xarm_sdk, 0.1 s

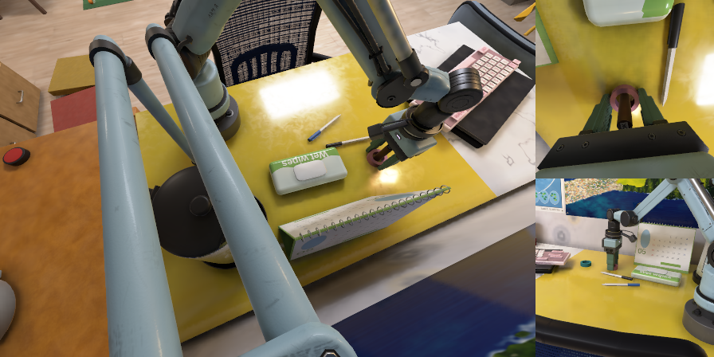R 379 -284 16, 0 0 -100, 0 100 0, 47. Camera 20 -388 440, 13 34 -93, 93 -36 0
arm.set_servo_cartesian([379.5, -284.0, 16.4, 180.0, 0.1, 179.9])
arm.set_gripper_position(424)

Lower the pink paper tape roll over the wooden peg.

arm.set_servo_cartesian([379.5, -284.0, 15.7, 179.9, 0.1, 179.9])
arm.set_gripper_position(650)
